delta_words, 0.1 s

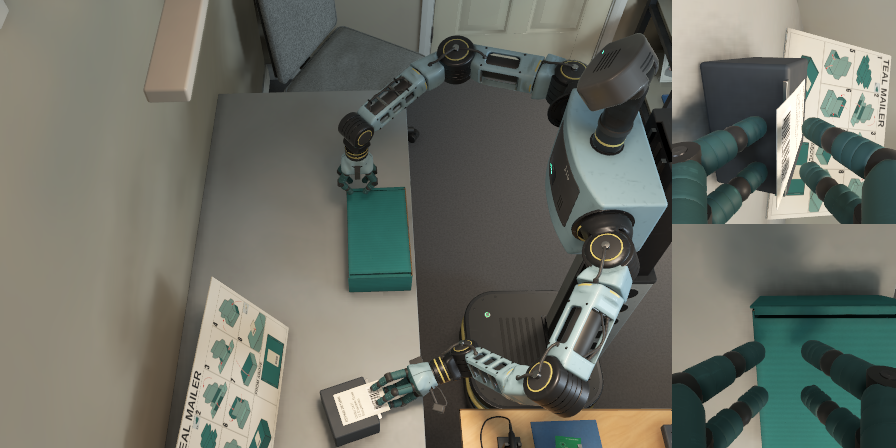R -10 1462 1089, 0 100 -1, 100 0 1, 24, tips 18 -20 131, 19 20 131, -19 20 131, -19 -20 131. L 33 1532 527, -92 24 -31, -23 -97 -8, 23, tips 18 20 131, 19 -20 131, -19 -20 131, -19 20 131. Base. Camera 2409, -4 83 55, 100 5 0

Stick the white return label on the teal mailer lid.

R right 0 close 1t500500500i500500500m500500499r500499500 L up 1 close 8t501496501i500504501m500504501r500495500 B500500500
